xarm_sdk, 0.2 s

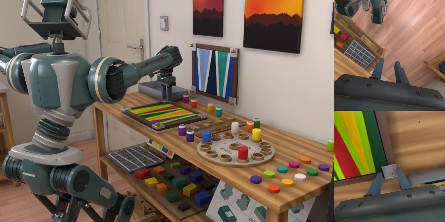R 591 -193 50, 0 1 -100, 52 86 1, 39. L 347 299 123, 0 0 -100, 1 100 0, 30. Base. Camera -1078 -998 541, 86 42 -29, 43 -90 -3
right.set_servo_cartesian([590.7, -192.9, 49.7, 179.4, -0.4, 148.9])
right.set_gripper_position(301)
left.set_servo_cartesian([346.7, 298.9, 123.2, 180.0, -0.3, 179.6])
left.set_gripper_position(232)
base.move(0.0, 0.0, 0.0)

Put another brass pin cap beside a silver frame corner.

right.set_servo_cartesian([576.3, -217.2, 67.7, 179.4, -0.4, 151.4])
right.set_gripper_position(232)
left.set_servo_cartesian([346.6, 298.9, 123.3, 180.0, -0.2, 179.6])
base.move(0.0, -0.1, 0.0)
